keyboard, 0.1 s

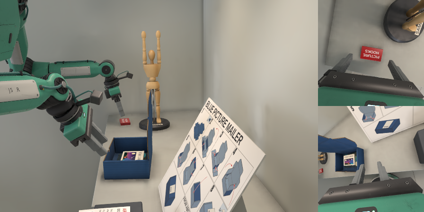R -160 328 882, 47 79 39, 8 40 -91, 36. L -192 435 1618, 25 97 4, 18 0 -98, 103. Base. Camera 1266, -1 25 97, 100 3 0

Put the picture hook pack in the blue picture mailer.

L> d3 f13 w1
